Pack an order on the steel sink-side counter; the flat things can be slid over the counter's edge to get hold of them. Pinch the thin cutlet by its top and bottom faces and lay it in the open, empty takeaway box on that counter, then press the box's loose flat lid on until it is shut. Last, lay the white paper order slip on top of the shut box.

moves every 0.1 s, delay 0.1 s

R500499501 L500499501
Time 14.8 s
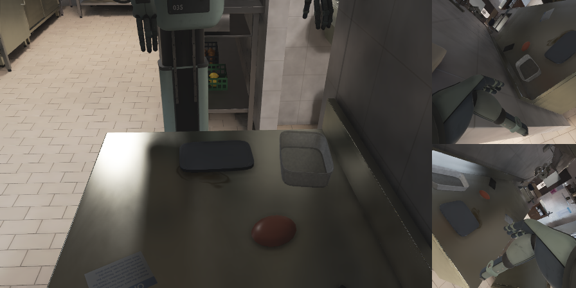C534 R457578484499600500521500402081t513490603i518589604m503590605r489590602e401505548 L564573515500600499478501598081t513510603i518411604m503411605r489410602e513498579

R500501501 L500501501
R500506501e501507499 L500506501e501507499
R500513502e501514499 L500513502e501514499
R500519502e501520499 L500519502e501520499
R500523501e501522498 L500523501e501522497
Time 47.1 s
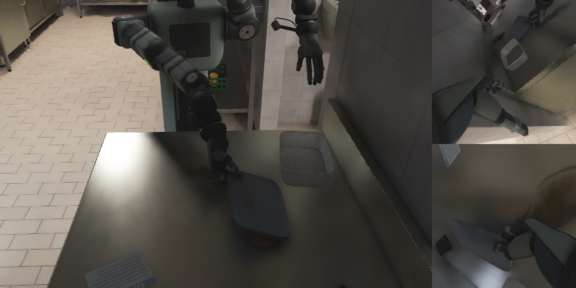C534 R509637421566511425470595488000t514532604i523542604m503543604r489542602e456603525 L565613515500600500478500598081t513510603i518411604m503411605r489410602e513538580

R494500505503500504500
R490498504503501503500
R488498505504503503500
R486498506503505503500e500483500
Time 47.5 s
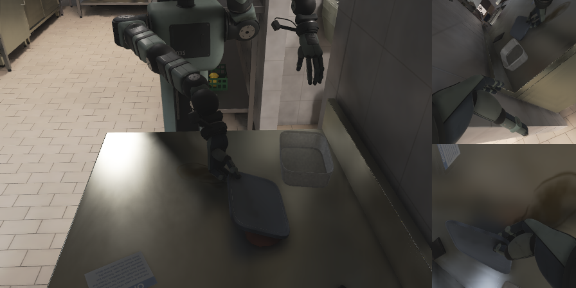C534 R508638422564518426465593492000t514532604i522543604m503543604r490542602e456605525 L565613515500600500478501598081t513510603i518411604m503411605r489410602e513538580

R486499509502506503500i494487494m501496498r501495497e499479501
R487500512502507502500e496476501
R487500514501508501500e490475498
R487499513501508500500
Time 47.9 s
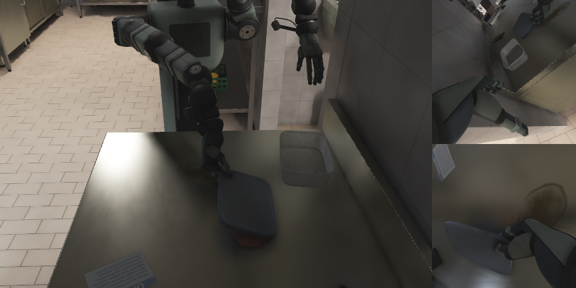C534 R503638424558523421461592498000t514533604i521543605m504543604r490542602e455595525 L565613515500600500478500598081t513510603i518411604m503411605r489410602e513538580

R488499512501508501500i496485492r500496498
R490500510500506501500
R494499507500504500500
R496499504
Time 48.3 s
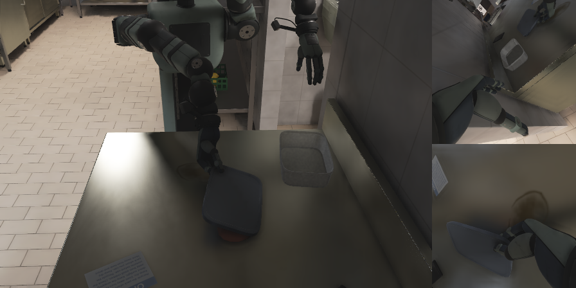C534 R499638429549523416461592502000t514533604i518544605m504543604r490542602e451587525 L565613515500600500478500598081t513510603i518411604m503411605r489410602e513538580

hold
hold
hold
hold
R499497493504501493500
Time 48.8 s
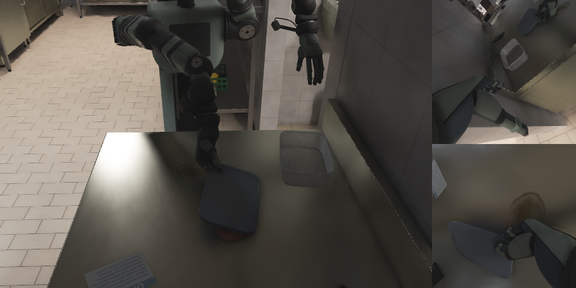C534 R498638429548523415461592503000t513534604i517544605m504543604r489542602e451586525 L565613515500600500478500598081t513510603i518411604m503411605r489410602e513538580

R499495485507501487500
R498498482507501488500e511535498
R498501485505500491500e511542502
R499500495
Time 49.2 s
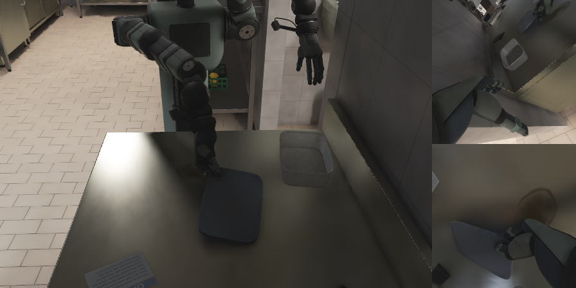C534 R498637423550523416475596511000t514534604i517545605m504543604r489541601e453594524 L564613515500600500478500598081t513510603i518411604m503411605r489410602e513538580

R496499506502499499500
R491499514e482469496
R490499521501499501500e469460492
R489497527500498501500e461460493
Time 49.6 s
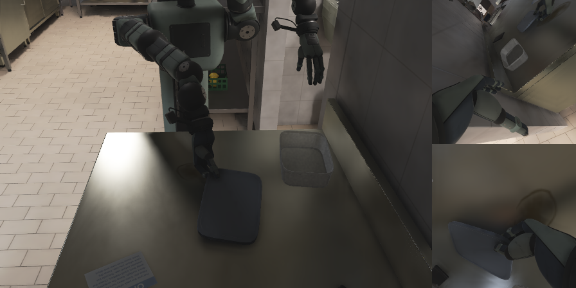C534 R496637425551524417477596513000t514534604i517545605m504543604r489541601e451594523 L565613515500600499478501598081t513510603i518411604m503411605r489410602e513538580

R487499532500498500500i499485493m500496498r501495498
R485499536501497500500
R485499538501497500500
R485500538501497500500
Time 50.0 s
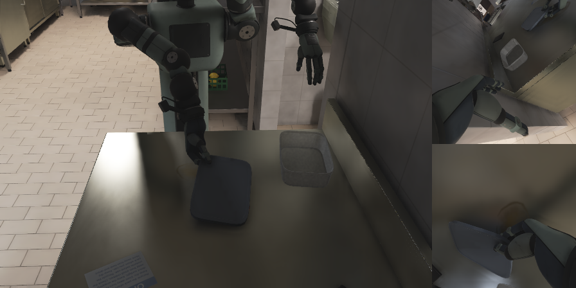C534 R491636438554524419476596512000t514533604i519544605m504543604r489541602e433578521 L564613515500600500478500598081t513510603i518411604m503411605r489410602e513538580

R485500538501497500500
R484500537501497501500
R484500537501497501500
R485500537500497500500i497484493m500497499r501494497
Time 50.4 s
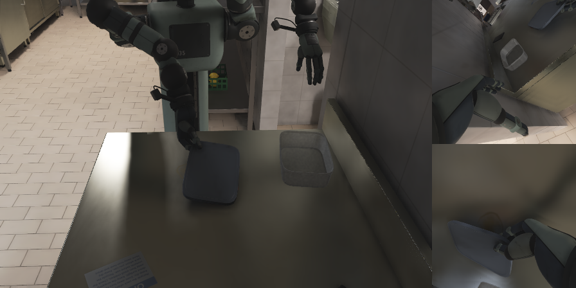C534 R485636453557524421476596512000t514533604i520544605m504543604r489542602e419570523 L564613515500600500478500598081t513510603i518411604m503411605r489410602e513538580

R485500537500497500500
R485499536501497500500
R484499536501497500500
R484500536500497500500t501526486i501485493m500496498r502494497
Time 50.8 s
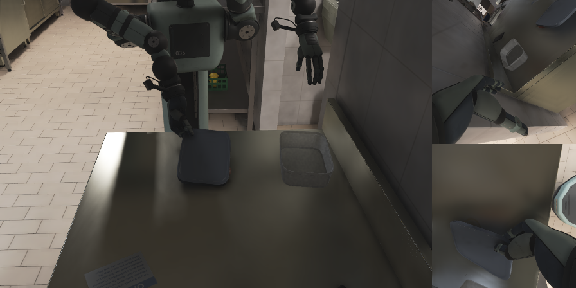C534 R479636468560524424476596511000t513534604i515545605m504544605r489541602e408566527 L564613515500600500478500598081t513510603i518411604m503411605r489410602e513538580

R484500536500497500500
R486499534
R488499530501498501500i497484492r500496497
R490499524501498501500
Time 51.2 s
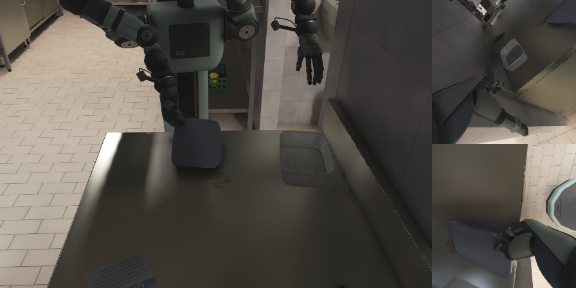C534 R473636483563523426475596510000t514533604i520544605m503543605r491541602e399563531 L564613515500600500478500598081t513510603i518411604m503411605r489410602e513538580

R493500517
R496495510498499498500
R499486503492500493500
R498482490490501491500
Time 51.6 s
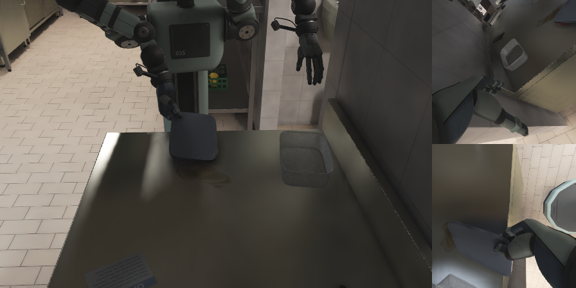C534 R471635489565521427477597507000t514533604i520544605m503543605r489541601e395561534 L564613515500600500478500598081t513510603i518411604m503411605r489410602e513538580

R494488472495504495500
R490495457499506500500
R489497452501507502500
R489496452502507502500
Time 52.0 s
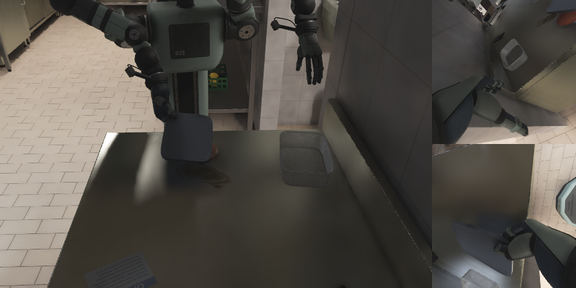C534 R467630475561512422482598502000t514533604i520544605m503543605r489541601e391564534 L564613515500600500478501598081t513510603i518411604m503411605r489410602e513538579

R489496453502507502500
R489496453501507502500
R489496453501508502500
R489495453501508502500
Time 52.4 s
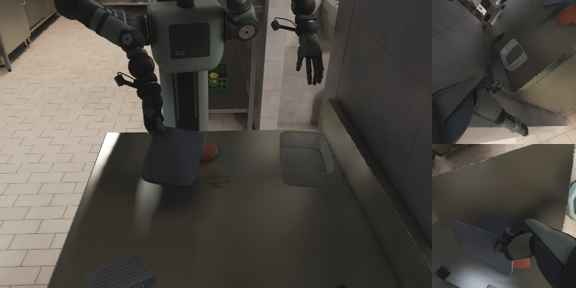C534 R462629455552516416480598506000t514533604i520544605m503543605r489541601e396566531 L564613515500600500478501598081t513510603i518411604m503411605r489410602e513538580

R489496453502508502500m501497499
R489496454502507502500
R489496455501507502500e533511487
R489497456501507502500
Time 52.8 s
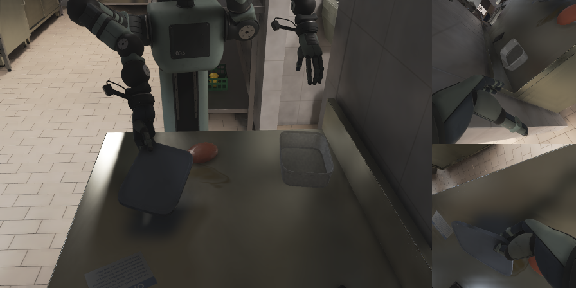C534 R457628435542520412478597512000t514533604i520544605m504543605r489541601e405569526 L564613515500600500478501598081t513510603i518411604m503411605r489410602e513538580

R490498457501507502500
R490500461501506502500
R491500468500505501500
R492499475500505501500e536531493
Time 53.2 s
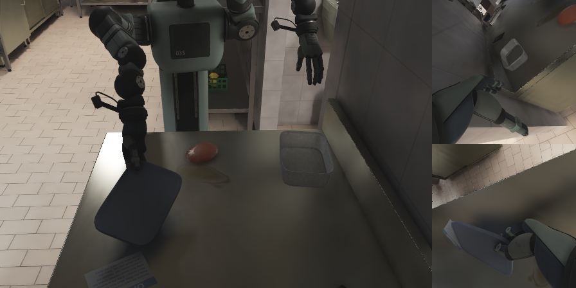C534 R453628417534523409477596516000t514533604i520544605m504543605r489541601e420577520 L564613515500600500478501598081t513510603i518411604m503411605r489410602e513538580

R494499479e537538495
R498497488t500527486i497484492m500498499
R500497497499501500500
hold
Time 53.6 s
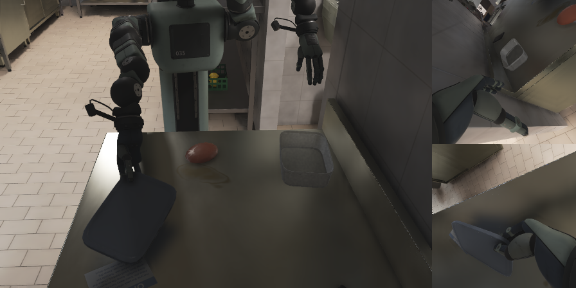C534 R451628409530524408476596517000t513533604i518544605m504543605r489541601e433590518 L565613515500600500478500598081t513510603i518411604m503411605r489410602e513538580

hold
Ri500485493
hold
R498504502
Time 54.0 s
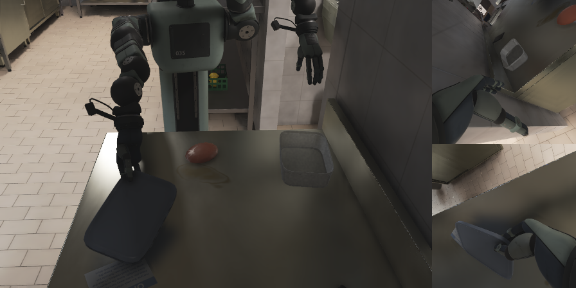C534 R451628409529524407477596517000t513534604i517545605m504543605r489540600e434590518 L564613515500600500478501598081t513510603i518411604m503411605r489410602e513538580

R497513501499500501500i499484492
R496520500499499501500
R497520501
R497515503
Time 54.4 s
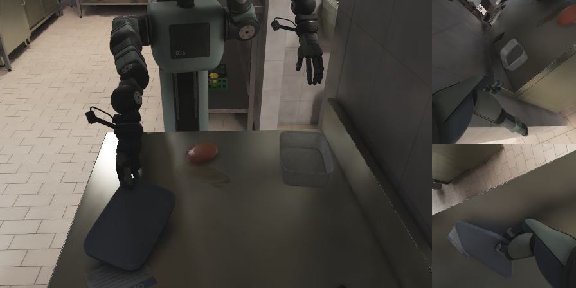C534 R450634408530523407476596516000t513534604i517544605m504543605r489540600e433592517 L564613515500600500478500598081t513510603i518411604m503411605r489410602e513538580

R498506508
R497501514501501501500
R496498522
R496498529502500501500
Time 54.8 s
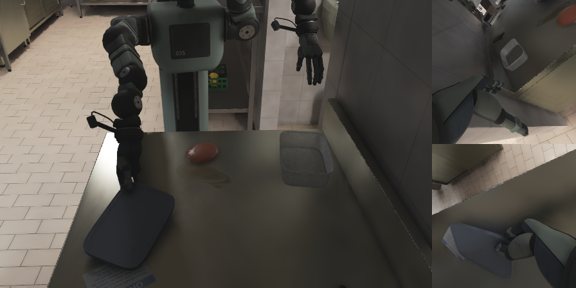C534 R449637411529524407475595516000t513533604i517544605m504543605r489541601e429589517 L564613515500600500478500598081t513510603i518411604m503411605r489410602e513538580

R495498534503499501500
R495499538
R495500539
R495499539
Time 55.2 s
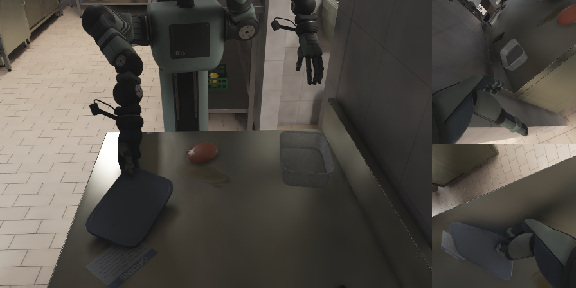C534 R447636425530526408474595518000t513534604i517544605m504544605r489541601e416576521 L564613515500600500478500598081t513510603i518411604m503411605r489410602e513538580

R494500539501500500500
R495500539
R495500539
R495499538
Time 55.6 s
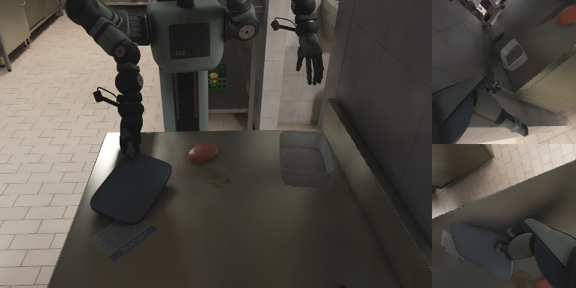C534 R445636441530526408474595518000t513533604i517544605m504544605r489541601e404569526 L564613515500600500478500598081t513510603i518411604m503411605r489410602e513538580

R495499538
R495499536
R495499532
R496499525
